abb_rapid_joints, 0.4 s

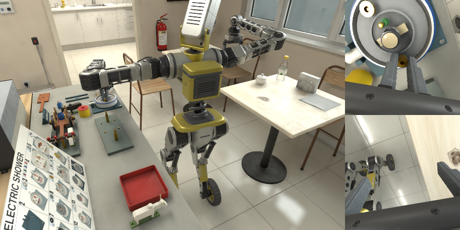R joints 31 105 -8 119 -67 104 -154, 287 -404 241, 0 0 -100, 0 -100 0, 110. L joints 82 107 -89 120 89 -84 -23, 267 464 70, 0 0 -100, -60 -80 0, 16. Torso joints 389. Base. Camera -966 478 697, 79 -28 -54, -34 -94 -1
T_ROB_R: MoveAbsJ [30.7,104.6,-8.2,118.6,-67.3,103.6,-153.6], vmax, fine, tool0;
T_ROB_R: g_MoveTo 110.0;
T_ROB_L: MoveAbsJ [82.3,106.8,-88.8,120.4,88.9,-83.5,-22.9], vmax, fine, tool0;
T_ROB_L: g_MoveTo 16.1;
Set_torso [388.7];
Set_base [0.0,0.0,0.0];

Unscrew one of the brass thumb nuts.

T_ROB_R: MoveAbsJ [31.0,104.5,-8.7,118.8,-67.4,103.5,-153.6], vmax, fine, tool0;
T_ROB_L: MoveAbsJ [83.0,106.8,-89.6,120.5,88.6,-83.5,29.1], vmax, fine, tool0;
T_ROB_L: g_MoveTo 0.0;
Set_torso [389.8];
